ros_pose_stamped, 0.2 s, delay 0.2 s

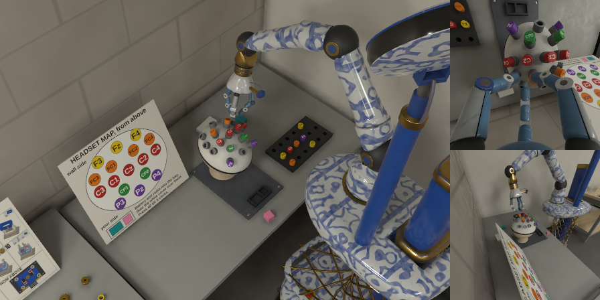R 524 162 1012, -13 29 -95, 43 88 21, 23, tips 0 -19 146, 17 10 145, -17 10 146. Base. Camera -400 913 2331, 49 -37 -79, -61 -79 -1
pose: {position: {x: 0.5240, y: 0.1624, z: 1.0119}, orientation: {x: -0.212, y: -0.964, z: -0.131, w: 0.096}}
gripper: {position: 0.0226}
thumb: {thumb_x: 0.0000, thumb_y: -0.0189, thumb_z: 0.1456}
index: {index_x: 0.0171, index_y: 0.0100, index_z: 0.1455}
middle: {middle_x: -0.0165, middle_y: 0.0099, middle_z: 0.1459}
base: {forward: 0.0000, left: 0.0000, turn_left: 0.000}

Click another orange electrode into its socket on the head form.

pose: {position: {x: 0.4739, y: 0.0999, z: 0.9664}, orientation: {x: -0.265, y: -0.958, z: -0.085, w: 0.063}}
gripper: {position: 0.0265}
thumb: {thumb_x: 0.0000, thumb_y: -0.0204, thumb_z: 0.1462}
index: {index_x: 0.0189, index_y: 0.0107, index_z: 0.1461}
middle: {middle_x: -0.0179, middle_y: 0.0106, middle_z: 0.1465}
base: {forward: 0.0000, left: -0.0001, turn_left: 0.000}
